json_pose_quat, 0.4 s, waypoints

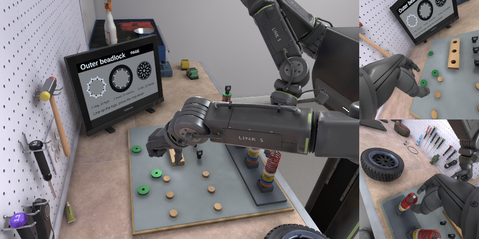R 378 127 164, -9 14 -99, 86 52 0, 20, tips 12 16 105, 13 60 105, 5 37 54, -8 35 48, -18 35 44. L 647 95 151, -10 -11 -99, -70 72 0, 32, tips 12 -9 104, 12 -70 105, 5 -37 62, -8 -33 55, -18 -33 50. Base. Camera 717 581 601, -16 -81 -57, -98 18 3
{"right": {"position": [0.378, 0.127, 0.164], "rotation": [0.075, -0.489, -0.868, -0.040], "gripper": 0.020, "thumb": [0.012, 0.016, 0.105], "index": [0.013, 0.060, 0.105], "middle": [0.005, 0.037, 0.054], "ring": [-0.008, 0.035, 0.048], "little": [-0.018, 0.035, 0.044]}, "left": {"position": [0.647, 0.095, 0.151], "rotation": [0.067, 0.374, -0.924, 0.030], "gripper": 0.032, "thumb": [0.012, -0.009, 0.104], "index": [0.012, -0.070, 0.105], "middle": [0.005, -0.037, 0.062], "ring": [-0.008, -0.033, 0.055], "little": [-0.018, -0.033, 0.050]}, "base": [0.000, 0.000, 0.000]}

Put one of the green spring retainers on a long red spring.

{"right": {"position": [0.469, 0.070, 0.164], "rotation": [0.076, -0.493, -0.866, -0.042], "gripper": 0.032, "thumb": [0.012, 0.009, 0.105], "index": [0.013, 0.070, 0.105], "middle": [0.005, 0.036, 0.061], "ring": [-0.008, 0.035, 0.052], "little": [-0.017, 0.032, 0.048]}, "left": {"position": [0.706, 0.084, 0.061], "rotation": [0.034, 0.501, -0.864, 0.036], "thumb": [0.013, -0.009, 0.104], "middle": [0.006, -0.037, 0.062], "little": [-0.018, -0.033, 0.049]}}
